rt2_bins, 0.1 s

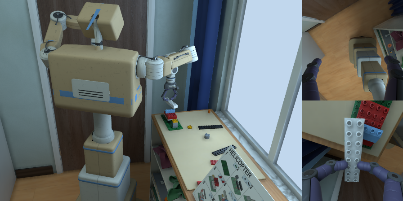R 430 -317 980, 0 0 -100, -67 74 0, 17, tips 0 -17 131, 0 16 131. L 375 166 1181, 0 0 -100, 0 -100 0, 126, tips 0 75 146, 0 -74 147. Base. Camera -1235 -530 1857, 87 18 -46, 21 -98 3

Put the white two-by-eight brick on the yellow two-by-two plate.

0 128 128 128 128 128 128 251 128 128 128 128 128 128 128 128 128 128 128 128 0 128 128 128 128 128 128 124 137 118
